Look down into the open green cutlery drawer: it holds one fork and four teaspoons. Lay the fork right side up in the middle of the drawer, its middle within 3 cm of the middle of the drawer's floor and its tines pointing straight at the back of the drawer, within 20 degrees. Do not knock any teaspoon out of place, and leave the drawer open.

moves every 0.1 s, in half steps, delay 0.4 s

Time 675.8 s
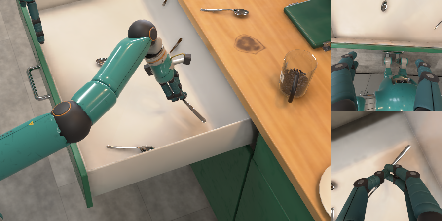C553 R512785489541591494492497400000t500498643i512503645m488503645e450739429 L417743514500600500537500407126t500575645i512426647m488426647e370715564

R445492539520560509500t500507497i500495498m500494498
R449494536520560509500t500509495i500493497m500492497
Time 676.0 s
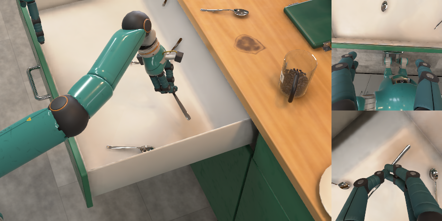C553 R506783494537593495471506405000t500498643i512503645m488503645e449738432 L417743514500600500537500407126t500575645i512426647m488426647e370715564

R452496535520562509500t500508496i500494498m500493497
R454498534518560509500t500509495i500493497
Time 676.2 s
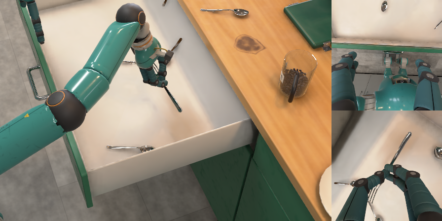C553 R500782498533594496449513415000t500498643i512503644m488503645e447737435 L417743514500600500537500407126t500575645i512426647m488426647e370715564

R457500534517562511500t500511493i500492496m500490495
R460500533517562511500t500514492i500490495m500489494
